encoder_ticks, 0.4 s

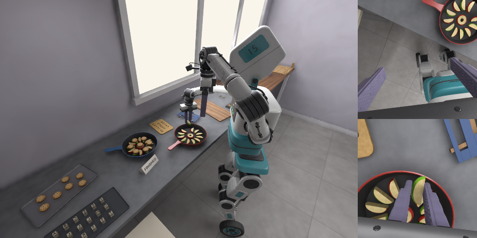R joints 70 43 -68 108 -102 102 120, 439 -191 937, 0 0 -100, -86 -51 0, 22. L joints 154 35 -108 94 143 -107 60, 326 164 1294, 0 0 -100, 0 -100 0, 128. Torso joints 389. Base. Camera 328 895 1718, 14 -81 -57, -99 -17 0
2841,2536,1277,3274,888,3207,3414,22,3800,2441,821,3122,3676,831,2727,128,389,0,0,2048

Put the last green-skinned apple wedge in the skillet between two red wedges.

2796,2486,1244,3246,829,3160,3475,19,3800,2441,821,3123,3676,831,2727,128,389,0,0,2048
